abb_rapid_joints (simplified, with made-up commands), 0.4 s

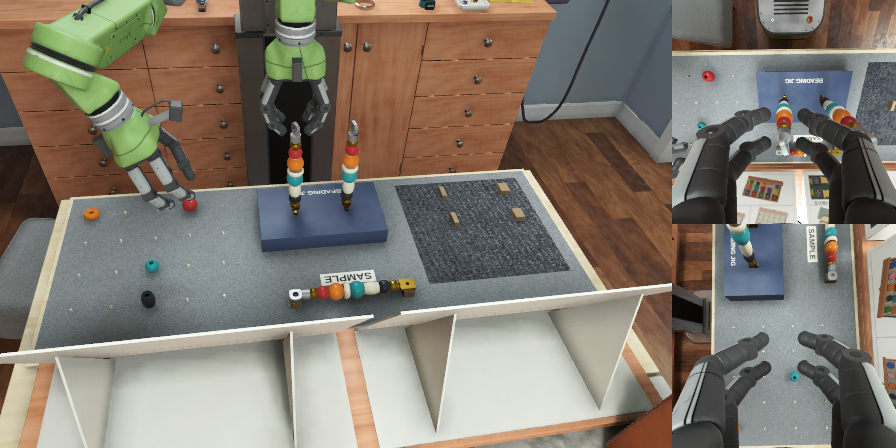R joints 17 18 77 3 73 -131 36, 585 -246 180, 0 43 -90, 100 0 0, 30, tips 18 -23 147, 18 23 147, -18 23 146, -18 -23 147. L joints -30 9 89 15 60 -148 -2, 500 -49 238, 0 0 -100, 4 100 0, 28, tips 18 22 147, 18 -22 146, -18 -22 146, -18 22 147. Torso joints 807. Base. Camera 1249 -132 757, -69 16 -71, 16 99 6
T_ROB_R: MoveAbsJ [17.0,18.1,76.7,3.3,72.7,-131.2,35.5], v10, fine, tool0;
T_ROB_R: g_MoveTo 30.0;
T_ROB_R: Set_thumb [18.4,-23.1,146.7];
T_ROB_R: Set_index [18.4,23.0,147.0];
T_ROB_R: Set_middle [-18.4,23.2,146.5];
T_ROB_R: Set_ring [-18.4,-23.3,146.8];
T_ROB_L: MoveAbsJ [-30.4,9.3,88.8,14.6,60.4,-147.9,-1.5], v10, fine, tool0;
T_ROB_L: g_MoveTo 27.7;
T_ROB_L: Set_thumb [18.4,21.6,146.8];
T_ROB_L: Set_index [18.4,-22.1,146.5];
T_ROB_L: Set_middle [-18.4,-22.1,146.4];
T_ROB_L: Set_ring [-18.4,22.2,146.9];
Set_torso [806.8];
Set_base [0.0,0.0,0.0];

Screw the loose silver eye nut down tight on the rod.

T_ROB_R: MoveAbsJ [17.0,17.9,76.5,3.5,72.5,-131.0,35.4], v10, fine, tool0;
T_ROB_R: g_MoveTo 29.7;
T_ROB_R: Set_thumb [18.4,-22.7,147.0];
T_ROB_R: Set_index [18.4,23.1,147.0];
T_ROB_R: Set_middle [-18.4,23.1,146.5];
T_ROB_R: Set_ring [-18.4,-24.0,146.7];
T_ROB_L: MoveAbsJ [-31.5,13.4,85.3,12.9,58.3,-145.5,51.0], v50, fine, tool0;
T_ROB_L: g_MoveTo 27.6;
T_ROB_L: Set_thumb [18.3,21.3,146.9];
T_ROB_L: Set_index [18.4,-21.5,146.9];
T_ROB_L: Set_middle [-18.4,-22.8,146.2];
T_ROB_L: Set_ring [-18.4,22.2,147.0];
Set_torso [808.4];
